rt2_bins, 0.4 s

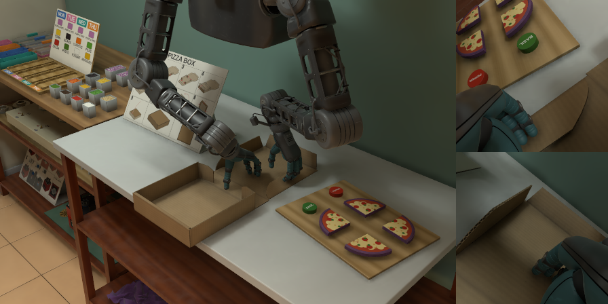R 61 63 874, -1 1 -100, -100 -4 1, 96, tips 16 -12 122, 21 103 125, 3 112 124, -13 105 121. L -40 140 891, -1 -30 -96, -2 -96 30, 49, tips 15 -15 124, 21 -79 125, 4 -77 125, -12 -75 121. Base. Camera 1133 1084 1793, -62 -62 -49, -71 71 0

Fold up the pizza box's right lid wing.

0 128 128 128 128 128 128 18 128 128 128 128 128 128 128 123 129 128 128 128 128 127 123 125 127 128 130 128 128 128 128 128 128 127 126 128 128 127 129 128 128 128
